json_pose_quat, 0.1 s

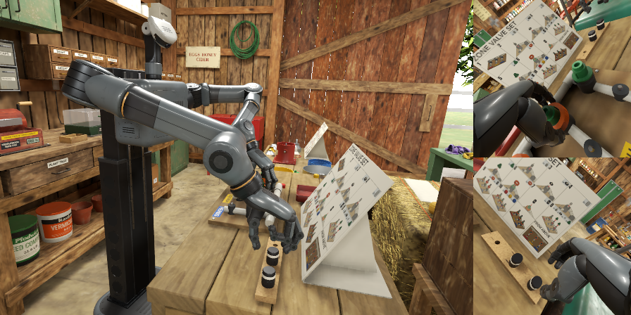R 668 -404 115, 0 0 -100, 91 40 0, 45, tips 16 16 124, 26 77 125, 6 77 125, -13 40 67. L 511 6 83, -1 0 -100, -96 28 1, 55, tips 17 -13 123, 27 -84 125, 6 -84 125, -13 -40 66. Base. Camera 784 -913 431, -36 90 -25, 92 38 4
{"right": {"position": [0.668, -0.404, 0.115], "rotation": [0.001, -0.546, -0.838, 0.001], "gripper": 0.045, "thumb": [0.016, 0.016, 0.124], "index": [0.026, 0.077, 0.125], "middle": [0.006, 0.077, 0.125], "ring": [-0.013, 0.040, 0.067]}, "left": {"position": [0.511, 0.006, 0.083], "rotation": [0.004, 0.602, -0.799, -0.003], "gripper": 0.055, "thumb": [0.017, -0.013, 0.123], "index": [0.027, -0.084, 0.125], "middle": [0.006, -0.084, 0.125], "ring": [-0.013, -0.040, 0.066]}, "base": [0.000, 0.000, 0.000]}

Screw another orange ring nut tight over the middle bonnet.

{"right": {"middle": [0.006, 0.077, 0.124], "ring": [-0.013, 0.041, 0.066]}, "left": {"position": [0.511, 0.006, 0.082], "rotation": [0.004, 0.586, -0.810, -0.004], "gripper": 0.036, "thumb": [0.019, -0.036, 0.120], "index": [0.026, -0.072, 0.124], "middle": [0.006, -0.072, 0.123], "ring": [-0.013, -0.040, 0.064]}}
